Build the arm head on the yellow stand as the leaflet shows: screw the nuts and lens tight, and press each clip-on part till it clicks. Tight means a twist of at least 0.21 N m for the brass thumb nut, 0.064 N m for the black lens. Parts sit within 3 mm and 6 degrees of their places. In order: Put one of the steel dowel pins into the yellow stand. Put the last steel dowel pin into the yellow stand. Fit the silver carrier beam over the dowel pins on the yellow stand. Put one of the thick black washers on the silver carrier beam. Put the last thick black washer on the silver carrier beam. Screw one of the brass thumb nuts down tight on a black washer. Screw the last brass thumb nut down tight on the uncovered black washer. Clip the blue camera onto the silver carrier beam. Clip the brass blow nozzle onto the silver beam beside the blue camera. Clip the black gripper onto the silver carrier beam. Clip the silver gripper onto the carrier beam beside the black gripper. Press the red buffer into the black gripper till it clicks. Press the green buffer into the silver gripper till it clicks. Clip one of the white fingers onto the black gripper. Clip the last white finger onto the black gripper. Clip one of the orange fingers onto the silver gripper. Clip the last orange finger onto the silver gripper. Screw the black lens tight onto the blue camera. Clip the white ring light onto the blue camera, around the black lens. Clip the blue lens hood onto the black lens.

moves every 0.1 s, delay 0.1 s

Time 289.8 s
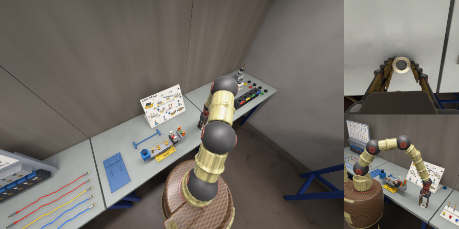C551 R571737404500600501583500556053e554581348

hold
hold
R500489499
R500478499
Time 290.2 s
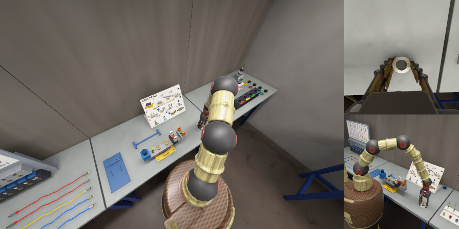C551 R571736404500600501583500556053e554580347

R499465499
R499457498
R499444499
R498436498
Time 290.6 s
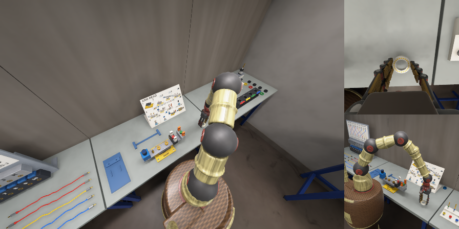C551 R571722404500600501583499556053e552568339

R492434494
R483438488
R469448479
R458460471
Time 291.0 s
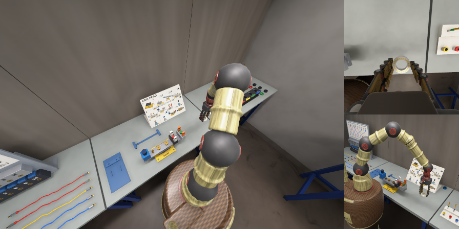C551 R566696401500600502583499556053e544552324

R449476465
R444487463
R443494462
R443496461
